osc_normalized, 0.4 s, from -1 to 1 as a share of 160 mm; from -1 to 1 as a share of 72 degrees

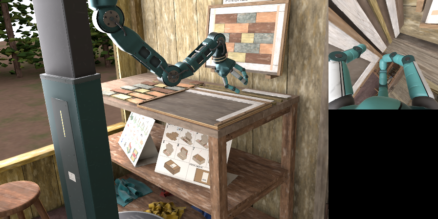R 603 -275 95, 45 -59 -67, 12 -70 70, 29, tips 0 -54 153, 6 4 145, -6 3 145. Base. Camera -708 -1062 452, 67 68 -29, 69 -72 -8

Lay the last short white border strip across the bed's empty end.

[-0.043, 0.160, -0.121, 0.266, -0.076, -0.420, 0.82, 0.000, 0.000, 0.000, 0.000, 0.000, 0.000, 0.000, 0.000, 0.000, 0.000, 0.000, 0.000]
